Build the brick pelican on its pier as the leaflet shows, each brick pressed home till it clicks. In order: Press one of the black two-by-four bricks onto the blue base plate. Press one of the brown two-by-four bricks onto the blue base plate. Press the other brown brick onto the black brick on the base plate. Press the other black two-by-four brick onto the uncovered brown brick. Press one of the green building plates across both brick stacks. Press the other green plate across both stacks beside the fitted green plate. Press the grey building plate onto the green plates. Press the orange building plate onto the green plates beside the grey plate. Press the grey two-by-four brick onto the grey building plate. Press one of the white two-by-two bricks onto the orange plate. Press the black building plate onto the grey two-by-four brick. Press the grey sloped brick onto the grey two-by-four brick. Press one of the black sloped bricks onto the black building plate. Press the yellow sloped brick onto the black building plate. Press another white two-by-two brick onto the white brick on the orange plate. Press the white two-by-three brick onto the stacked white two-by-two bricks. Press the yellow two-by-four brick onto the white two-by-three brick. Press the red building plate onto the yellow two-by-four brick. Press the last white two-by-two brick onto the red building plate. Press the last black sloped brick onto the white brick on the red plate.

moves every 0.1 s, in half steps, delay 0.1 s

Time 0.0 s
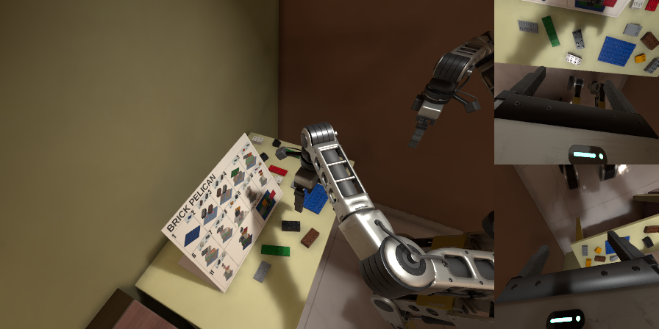C547 R620641402500600500441500419110e674599448 L532652359500600500559500581110e551610291

hold
R495498508498508498500
R490494521496520496500
R485492531496530496500
R485492533496532496500
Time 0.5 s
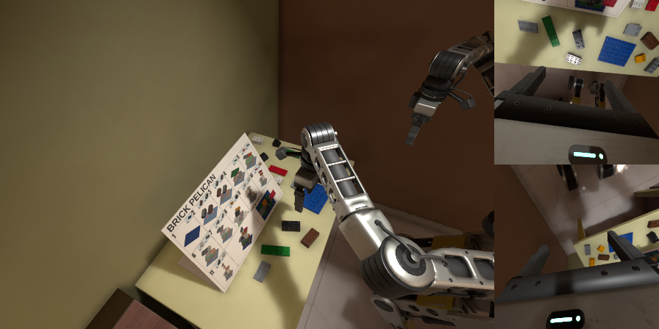C547 R619640405502600498434500425110e674600448 L532652359500600500559500581110e551610291

R481490534492538495500
R478490542491548493500
R473488548489556493500e504498500
R471486549488560495500
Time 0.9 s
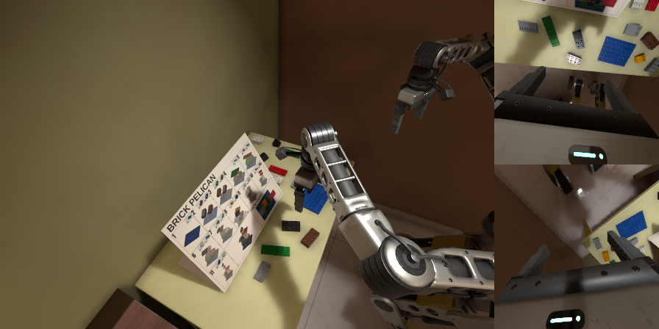C547 R614638413505600491414500449110e675601449 L532652359500600500559500581110e551610291

R471486547486562495500
R471488547486564497500
R469488547486564499500
R469488547486562501500
